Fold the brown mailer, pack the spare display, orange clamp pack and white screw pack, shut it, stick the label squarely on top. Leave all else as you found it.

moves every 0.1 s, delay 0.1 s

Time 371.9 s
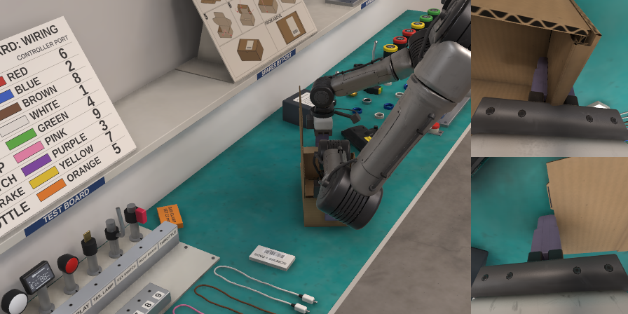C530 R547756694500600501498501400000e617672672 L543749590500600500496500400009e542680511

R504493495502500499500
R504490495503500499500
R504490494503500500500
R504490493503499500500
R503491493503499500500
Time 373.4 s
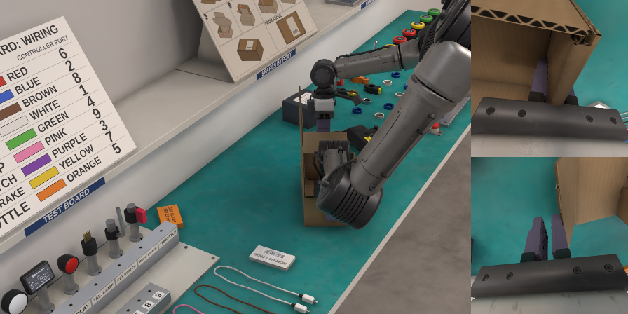C530 R547740682499597474498474403019e623670676 L543749590500600501496501400009e542680511

R503508493481499500540
R503512497482500500540
R503518499484500500539
R503520500487500500500
R503507495490500500500
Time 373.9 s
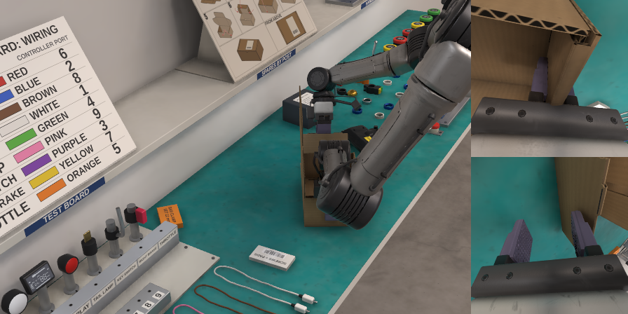C530 R547747681499584445499445416064e612671672 L543749590500600500496501400009e542680511

R504490489491500499500
R504484484491500499500
R503485479491500500500
R503490474492500500500
R503495470493499500500
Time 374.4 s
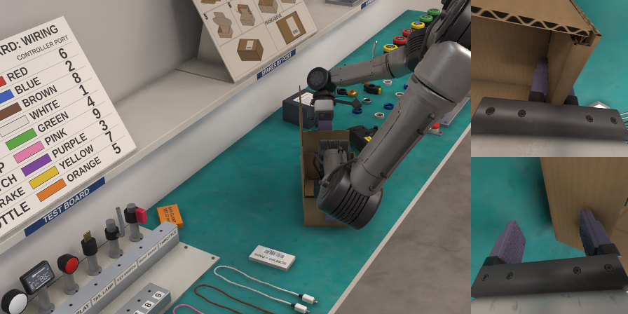C530 R547740672498573432498432427076e615673671 L543749590500600501496501400009e542680511

R503501467
R503504466499500500495
R503499470
R503491475501500499489
R503488478504500499500e513501501
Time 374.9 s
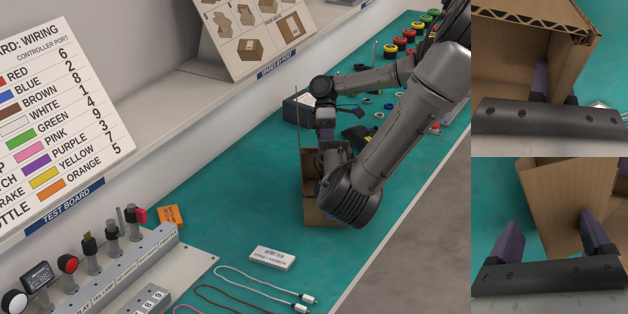C530 R546738656498572430498430428076e621677666 L543749590500600501496501400009e542680511

R503491478506500500485
R503495478507500500500
R503498478508499500497
R502501480509499500500
R503504483509500499496
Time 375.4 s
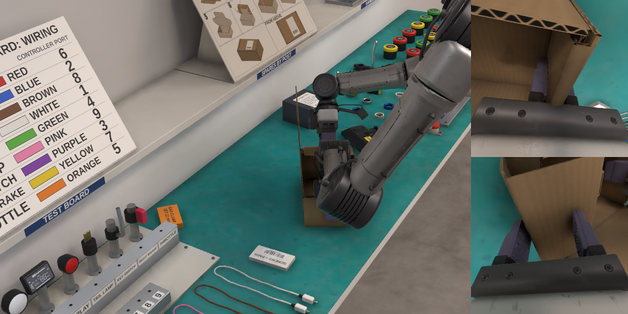C530 R546735644499581442499442419059e627678665 L543749590500600501496501400009e542680511

R503505489508500499500
R503505495507500500494
R503506499509500500500
R503508500512500499492
R503511501514500499500
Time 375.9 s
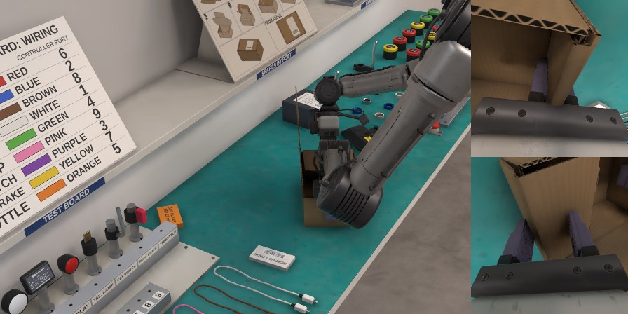C530 R546737642499590457498457410043e627679664 L543749590500600500496501400009e542680512

R503512502516499500493
R503514503517499500500
R503516504518500499496
R503516504517500499500
R503515505514500500500
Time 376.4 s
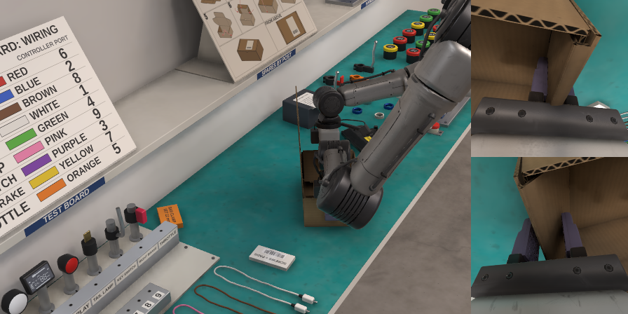C530 R546743643500599484498484401033e626680663 L543749590500600501496501400009e542680512

R503510504509500500500
hold
hold
R504503503
R504507505503500500500
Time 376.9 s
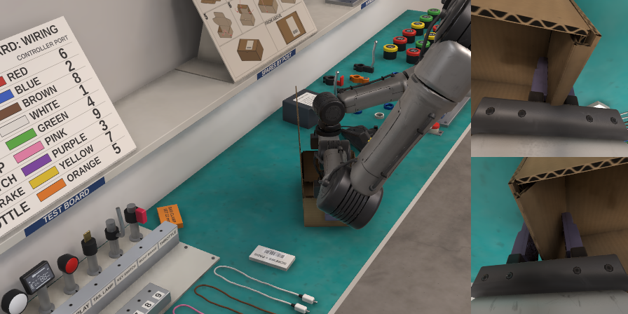C530 R546746644500600495498495400033e625680661 L543749590500600501496501400009e542680512

R504510506506500500500
R504505505
R503499504
R503498503501500500474
R503498503
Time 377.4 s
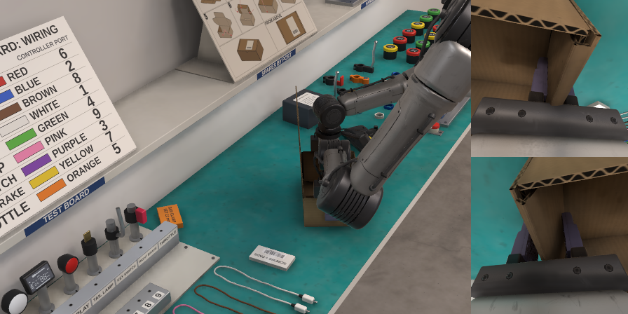C530 R546747645500600500498500400034e624681661 L543749590500600501496501400009e542680512

hold
hold
hold
hold
hold
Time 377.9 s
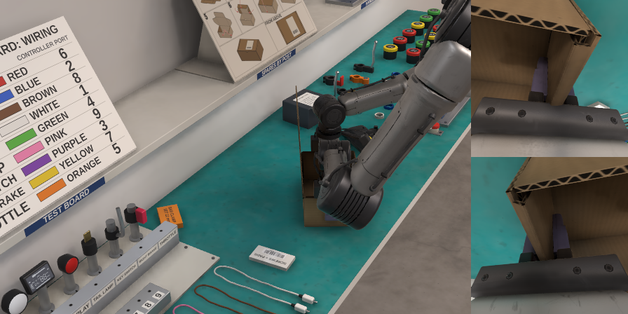C530 R546747645500600500497500400012e624681661 L543749590500600501496501400009e542680511

hold
R503499504500499499496
hold
hold
hold
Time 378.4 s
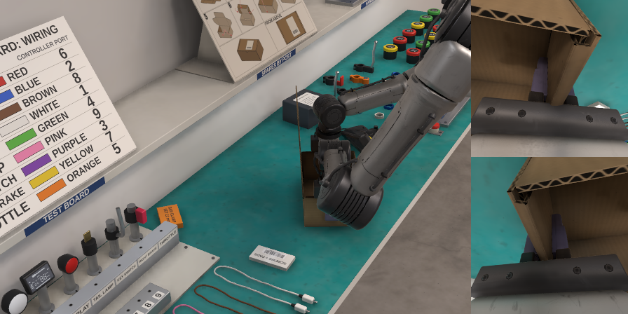C530 R546747645500600500497500400010e624681661 L544749590500600501496501400009e542680511

R503499504500499499497
hold
R503499503
hold
hold
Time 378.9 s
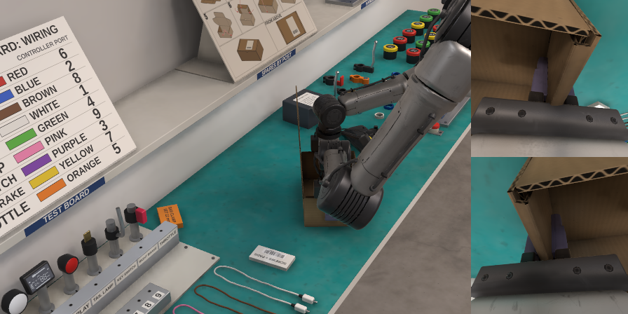C530 R546747645500600500497500400009e624681661 L544749590500600501496501400009e542680511

R503501503
R504503504
R505505504
R505506504
R506507505
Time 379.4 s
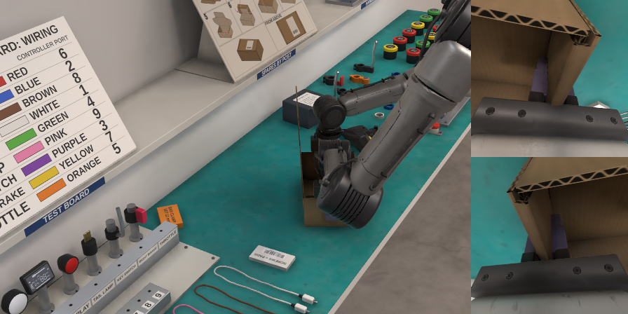C530 R546748645500600500497500400009e624681661 L544749590500600501496501400009e542680512

R507509505
R507511505
R508513506
R508514506
R509516506
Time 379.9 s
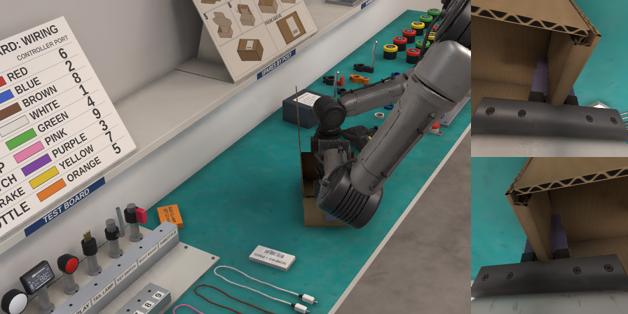C530 R546749645500600500497500400010e624681660 L544749590500600500496500400009e542680512

hold
hold
hold
R507506505 L506505499500499500500
R507501503500499500500 L504500502
R511499502500504500500 L498499503500504500500
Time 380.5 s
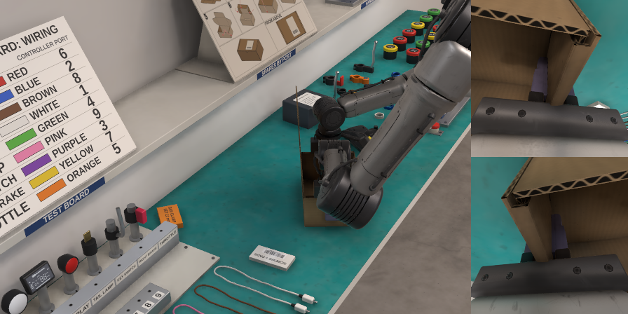C530 R546749645500600500497500400010e624681660 L544749590500600500497500400009e542680512

R513499500500510500500 L490499503500510500500
R512499498500513500500 L483499502500512500500
R513500497500513500500 L484500502500513500500
R515501497500512500500 L487500503500513500500
R514501496500512500500 L487500504500512500500
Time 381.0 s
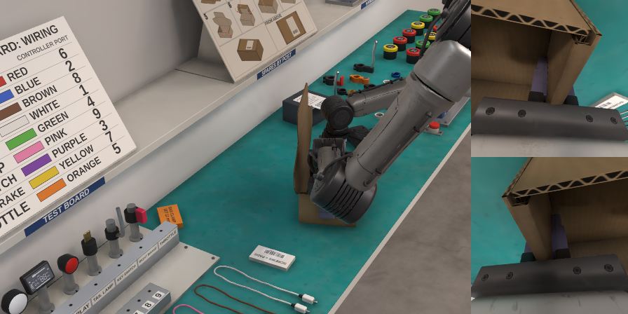C530 R553749645500600500475500403010e632682659 L539749592500600500475500403009e537677514

R513501495500512500500 L486500505500512500500
R512501495500512500500 L486500505500512500500
R510501495500510500500 L490500505500510500500
R508501497500506500511 L493501504500506500511
R504500498500503500500 L496500502500503500500
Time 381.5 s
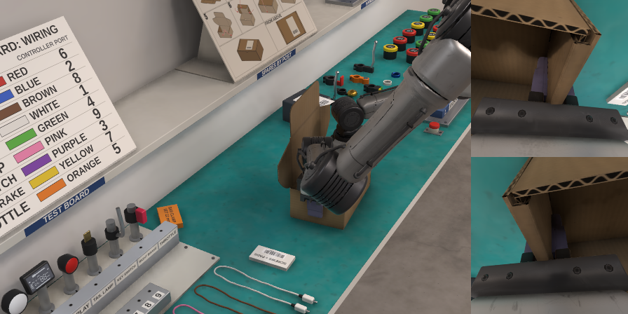C530 R559749643500600500455500411010e637684656 L533749594500600500455500411009e534675517

R502500499500500500500
hold
hold
hold
hold
hold
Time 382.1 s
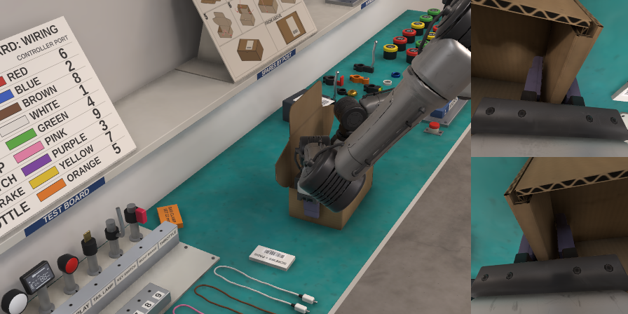C530 R560749643500600500453500412021e638684655 L532749595500600500453500412020e534674518

hold
L500501500
L499501500
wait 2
R500476499 L499486500e492495496
R501452501500499500500 L499471500e487492493
R507449513500494500500 L499465500e487491492
R517461525500487500540 L500465500e489491492
R527479537500480500540 L501468494500503500500e488490489
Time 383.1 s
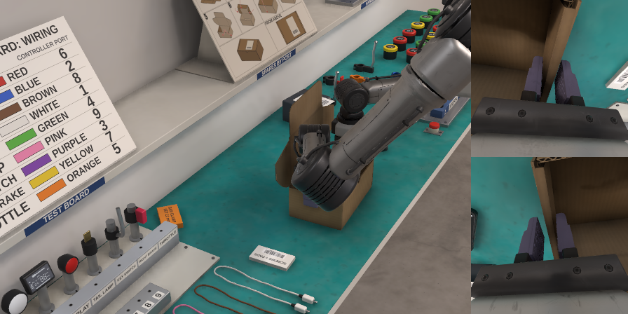C530 R561733644500600500456500410021e641681661 L532739595500600500453500412020e529671516

R535494551501475499540 L496473482499507501500
R538502560503473498513 L491481468498511501500
R540507569506473496500 L485488454496515502500
R496500493501502500489 L498502502500499500500
hold
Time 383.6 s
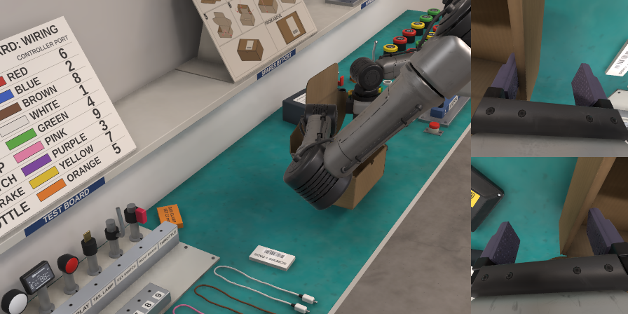C530 R570727656496600494482493402093e652670675 L536726595501600504446504416071e526669512

R500500499502497499500
hold
hold
hold
hold
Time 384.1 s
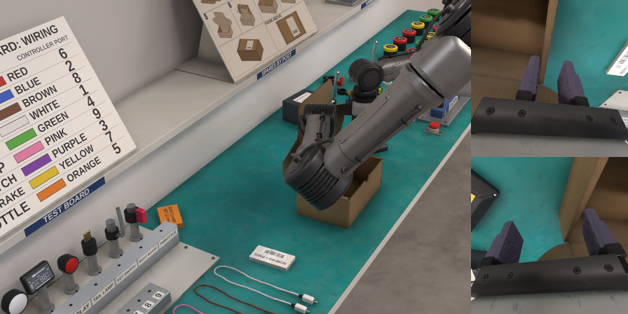C530 R569727654496600495482494402083e651671673 L536726595502600504446505416020e526669513

L499494480499511501521
L497488458498522501500
R499501498 L495486448498526501500e481479458
L496486452498526501500e483477460
L498488462498522501500e488481468
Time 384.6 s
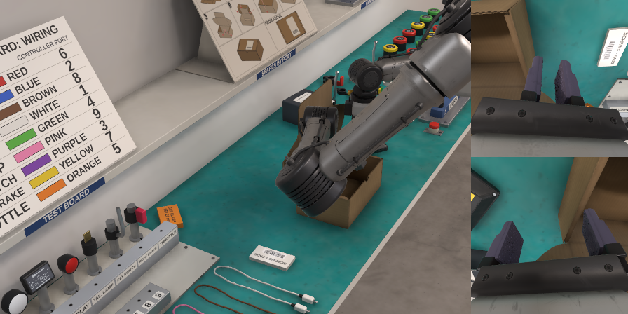C530 R569727654496600495482494402083e650671673 L534722581501600502426502433021e521663500

L499492473498515501500e493486477
L499496485499508500500
hold
hold
hold
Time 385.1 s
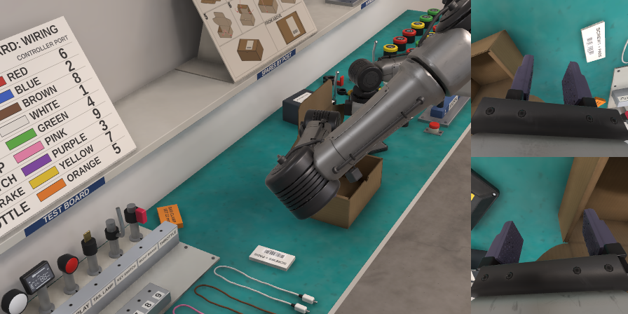C530 R569727654496600495482494402083e650671673 L534718568500600500412500453041e517657489

hold
hold
hold
L499499500
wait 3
B501503495
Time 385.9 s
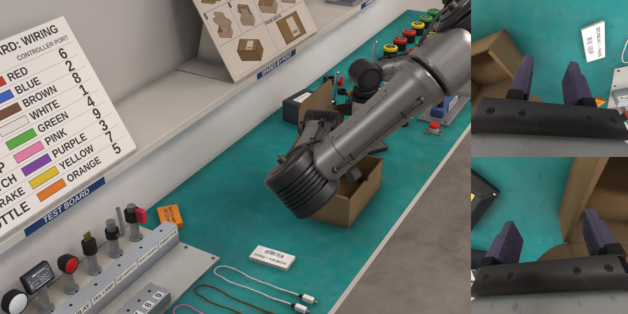C530 R569727654496600495482494402083e650671673 L533718568500600500412500452041e517657490

B502511481
B503522463
B504529451
B504530450
L500500501 B502524460
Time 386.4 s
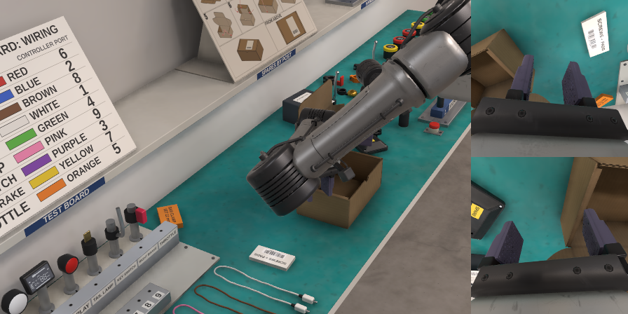C530 R576727651495600495471494405083e660671659 L530718570500600500407500463041e503657495

B501513478
hold
L500500502
hold
hold
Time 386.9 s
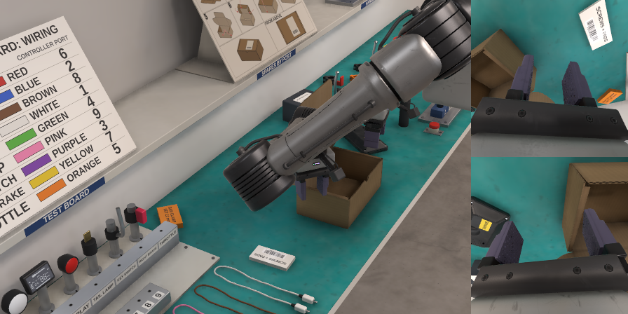C530 R579727650495600496465494406083e662671654 L529718571500600500405500468041e499657496

hold
hold
hold
R505501522501488499500
R510502544502477499500
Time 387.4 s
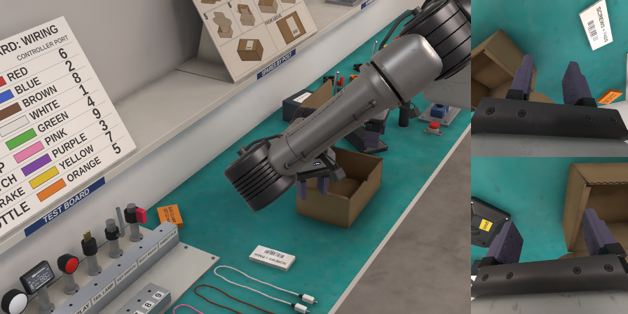C530 R579727650495600496466494406083e662671654 L529718571500600500405500468041e499657496

R513502555502475499500
R514504552502477498483
R514508550503481498500
R514511550503485499500
R511514551502484499500
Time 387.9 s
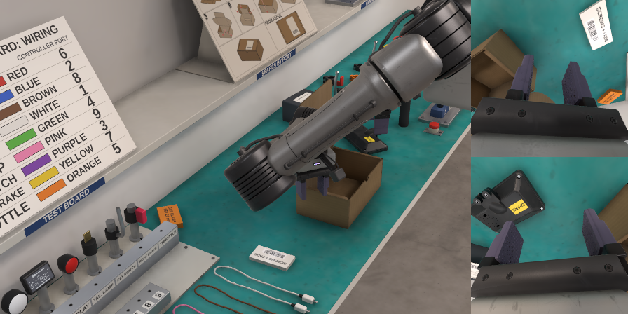C530 R585730676499600498506498400080e663660666 L529718571500600500405500468041e499657496

R508515548501483500500
R504512540501485500500
R503509528501489500500
R501505514500494500500
hold
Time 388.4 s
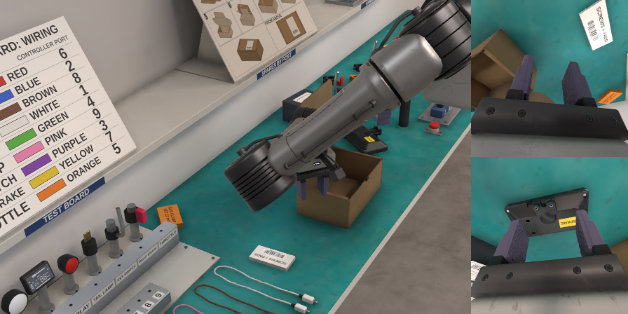C530 R589737699500600500533500406066e658657671 L529718571500600500405500468041e499657496

R500500500
R500500500
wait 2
R499500500
R497500500
R497499501
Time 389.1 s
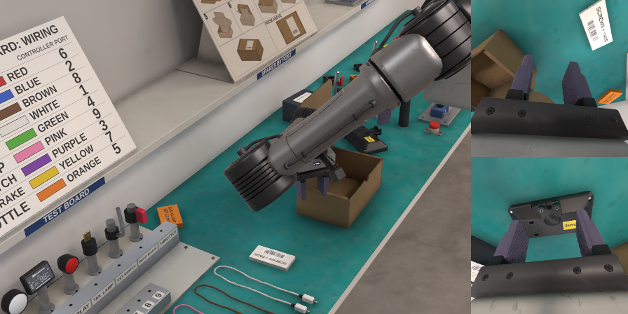C530 R589737700500600500534500406066e657657671 L529718571500600500405500468041e499657496

hold
R500500500
hold
hold
R501507501
R502519502500499500500
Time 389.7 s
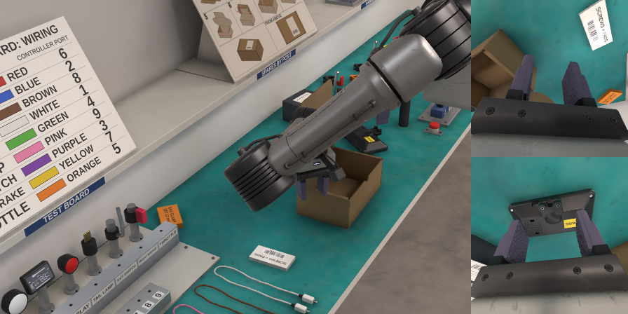C530 R588737700500600500534500406066e657657671 L529718571500600500405500468041e499657496

R501524501
R501522500
R500517501
R500511501
R500505500
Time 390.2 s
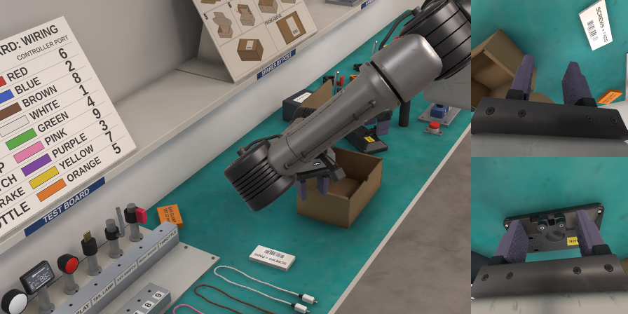C530 R589748701500600500535500406066e652662667 L529718571500600500405500468041e499657496

R500502500
R500502500500500500460
R500502500500500500460
R500502500500500500460
hold
hold
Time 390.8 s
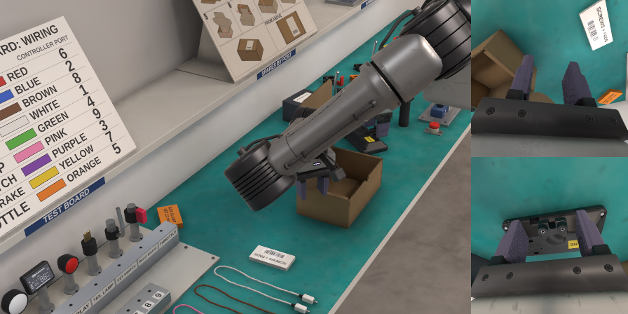C530 R589748701499600500535500406062e652662667 L529718571500600500405500468041e499657496

R500502499500500499467
R500502500
hold
hold
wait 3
R502480497500501500500
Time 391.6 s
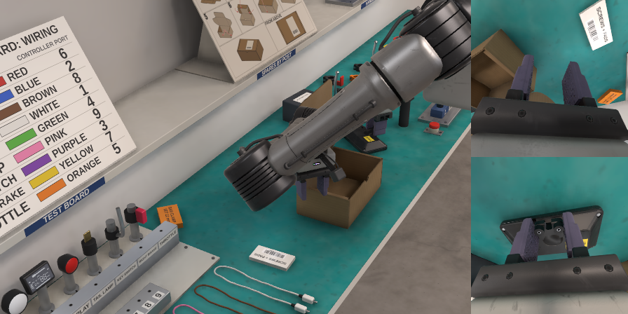C530 R589748701500600500535500406036e652662667 L529718571500600500405500468041e499657496

R503460491500504500500
R503458478500509500500
R500468462500515500500
R499476452499518500500
R499478451499519500500
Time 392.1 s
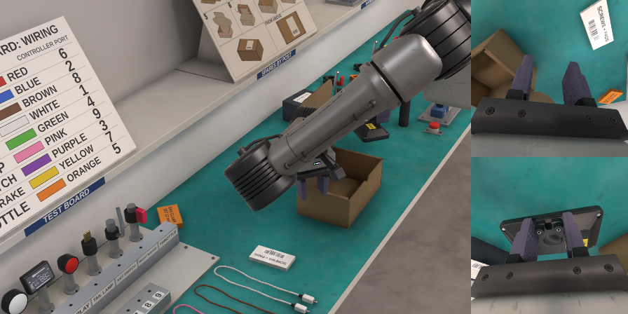C530 R590733691500600501522501403036e662656670 L529718571500600500405500468041e499657496

R499478453500519500500
R499478452499519500500
R497479450497520501500
R495480451495520501500
R489483451492520502500
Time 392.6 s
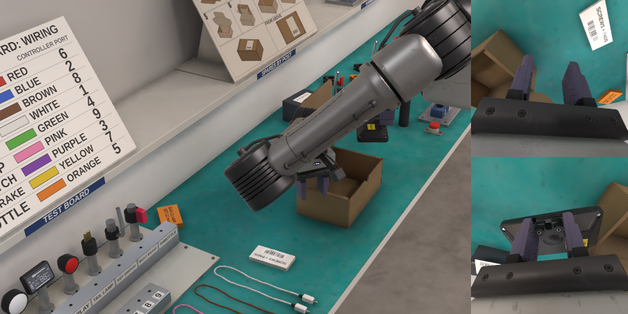C530 R589721665500600499486499401036e669658665 L529718571500600500405500468041e499657496

R483487452490520503500
R476492454491515503500
R469497457493510503500
R465501459494506503500
R464502460495505503500
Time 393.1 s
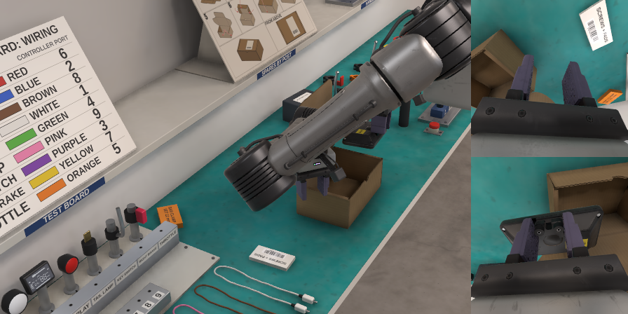C530 R576716637492598484456482412036e659673653 L529718571500600500405500468041e499657496

R464503461495505503500
R465504463495504503500
R472504469496503503500
R480503478498502502500
R491502489499501501500
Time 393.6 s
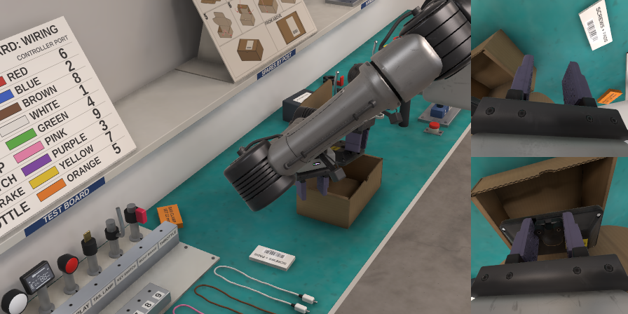C530 R559718618486596477451473417036e644683641 L528718571500600500405500468041e499657496

hold
hold
hold
R500513501507500496500
R501527501514500492500
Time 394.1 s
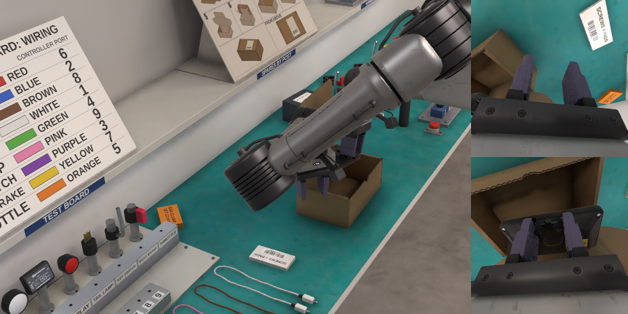C530 R557718616486596476450472418036e644683640 L529718571500600500405500468041e499657496

R500536499514500492500
R501540500511500493500
R501543501508500495500
R500542500506500498500
R500530499503500499500
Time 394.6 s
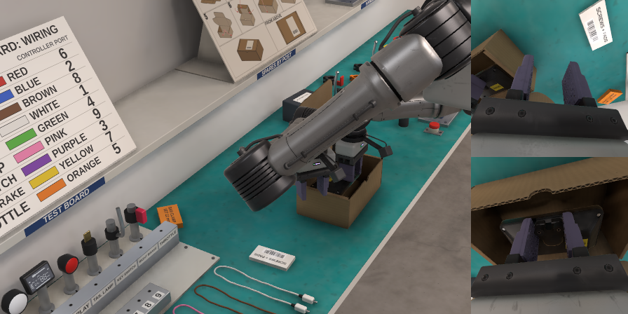C530 R558740616500600498448498414036e637686634 L529718571500600500405500468041e499657496

R500517500
R499508501
R500504501500500500518
hold
hold
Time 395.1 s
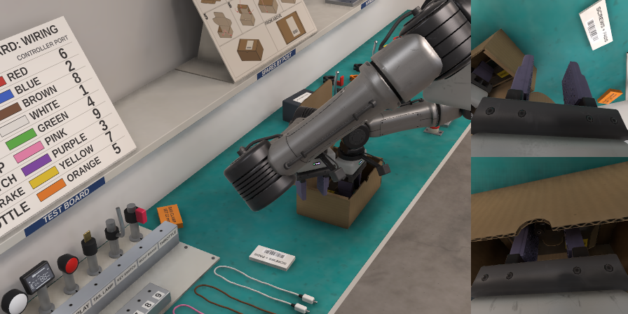C530 R557747616500600500448500414036e636687633 L529718571500600500405500468041e499657496

hold
hold
hold
hold
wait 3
R503477499493500504500 L493487500
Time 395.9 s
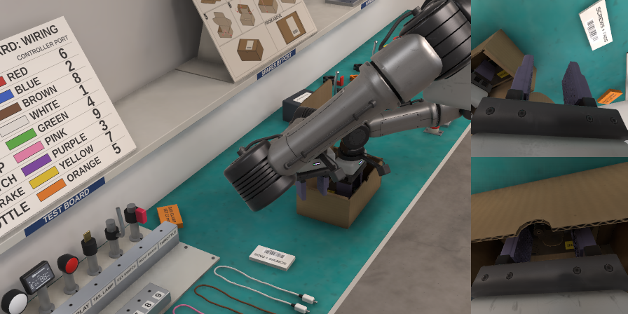C530 R557748616500600500448500414054e636687633 L528718571500600500405500468041e499657496

R506452499486500509500 L485474501
R511443505485498509500 L482469502
R514445512488495507500 L482471501500501500537
R517447519495492504500 L482470501
R518449525501491501500 L482470501
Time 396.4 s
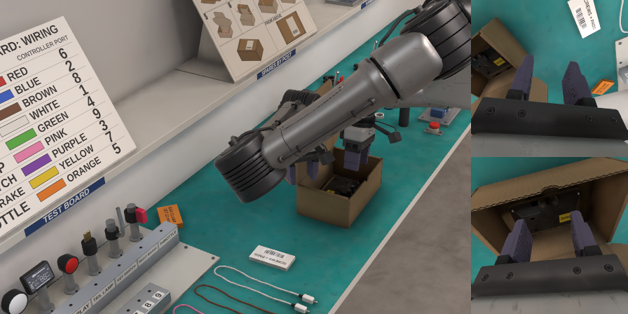C530 R563723620488597480454477414054e650681645 L521704571500600500405500469041e493649494

R518450529504490499500 L482470501
R519451529505490498500 L483470501
R519450529505490498500 L482470501
R519450529505490498500e505462541 L482470501
R519450529505490498500e506449549 L482470501
